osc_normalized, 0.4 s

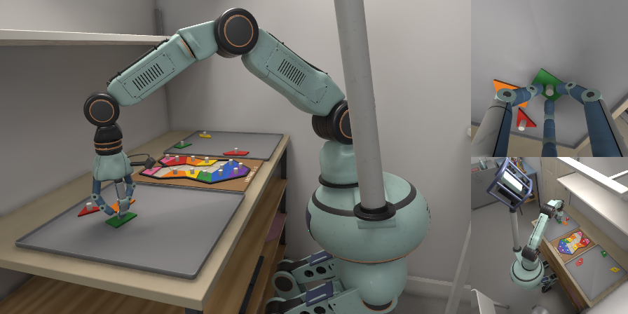R 478 325 36, 0 0 -100, 13 99 0, 26, tips 0 -21 147, 18 11 147, -18 10 147. Base. Camera -13 917 404, 28 -90 -33, -96 -28 -4

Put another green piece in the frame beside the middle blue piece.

[0.000, 0.001, -0.031, 0.000, 0.000, 0.000, 0.89, 0.000, 0.030, 0.000, -0.021, -0.018, 0.001, 0.034, -0.016, -0.005, 0.000, 0.000, 0.000]
